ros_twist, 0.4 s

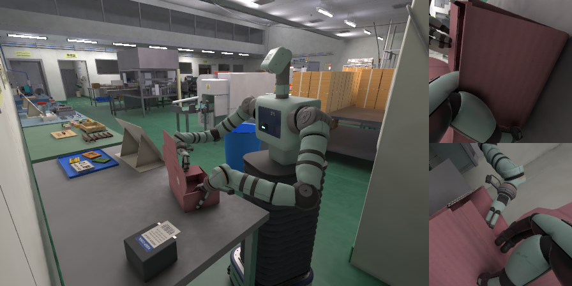R 496 -111 84, 19 42 -89, -8 91 42, 41, tips 13 12 105, 17 67 105, 4 65 105. L 505 107 23, 51 5 -86, -9 100 0, 34, tips 13 -16 105, 18 -63 105, 3 -62 105. Base. Camera 701 859 545, -34 -89 -31, -93 36 -1

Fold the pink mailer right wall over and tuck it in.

right_twist: {linear: {x: 0.047, y: 0.011, z: -0.085}, angular: {x: -0.23, y: -0.51, z: -0.20}}
right_gripper: {position: 0.041}
right_thumb: {thumb_x: 0.000, thumb_y: -0.005, thumb_z: 0.000}
right_index: {index_x: 0.000, index_y: 0.005, index_z: 0.000}
right_middle: {middle_x: 0.000, middle_y: 0.003, middle_z: 0.000}
left_twist: {linear: {x: 0.000, y: 0.000, z: 0.000}, angular: {x: 0.00, y: 0.00, z: 0.00}}
left_gripper: {position: 0.034}
left_thumb: {thumb_x: -0.003, thumb_y: -0.001, thumb_z: -0.001}
left_index: {index_x: 0.000, index_y: 0.000, index_z: 0.000}
left_middle: {middle_x: 0.000, middle_y: 0.000, middle_z: 0.000}
cmd_vel: {linear: {x: 0.000, y: 0.000}, angular: {z: 0.000}}
